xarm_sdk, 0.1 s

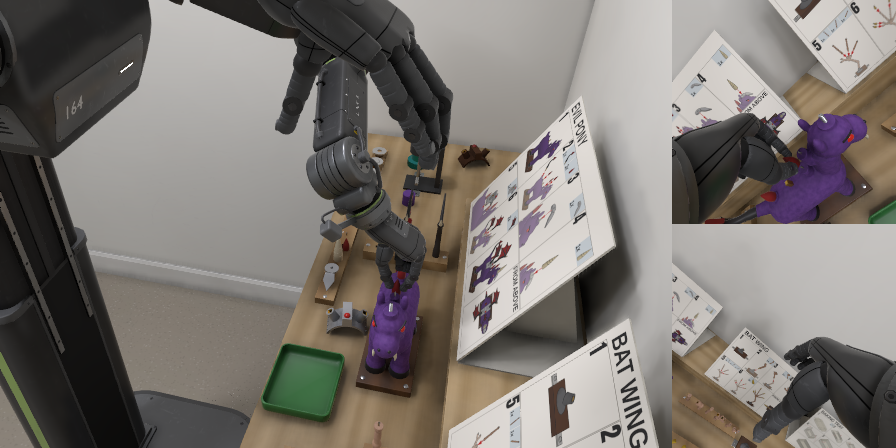R 490 -242 603, 0 0 -100, 100 0 0, 81, tips 13 -10 103, 18 89 104, 3 90 105, -11 90 102, -24 88 86. L 506 46 196, -2 0 -100, -100 0 2, 1, tips 13 -29 105, 14 -49 106, 6 -37 57, -9 -35 51, -18 -34 45. Base. Camera 555 -587 796, -17 77 -62, 97 23 2
right.set_servo_cartesian([489.9, -242.4, 602.9, -179.9, 0.0, 90.0])
right.set_gripper_position(850)
right.move_thumb(12.5, -10.4, 103.3)
right.move_index(17.8, 89.0, 104.3)
right.move_middle(3.3, 89.6, 105.3)
right.move_ring(-10.5, 89.9, 102.2)
right.move_little(-23.7, 87.8, 85.8)
left.set_servo_cartesian([505.9, 46.0, 195.9, 179.0, 0.1, -89.8])
left.set_gripper_position(15)
left.move_thumb(12.8, -29.2, 104.9)
left.move_index(13.5, -49.5, 105.9)
left.move_middle(5.5, -36.8, 57.0)
left.move_ring(-8.6, -34.5, 50.6)
left.move_little(-18.4, -33.7, 45.5)
base.move(0.0, 0.0, 0.0)

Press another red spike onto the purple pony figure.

left.set_servo_cartesian([505.5, 46.6, 195.0, 179.0, 0.1, -89.8])
left.set_gripper_position(0)
left.move_thumb(12.9, -35.3, 103.0)
left.move_index(14.3, -43.8, 104.3)
left.move_middle(5.5, -36.8, 56.2)
left.move_ring(-8.8, -35.0, 50.3)
left.move_little(-18.1, -33.7, 45.5)
base.move(0.1, -0.1, 0.0)
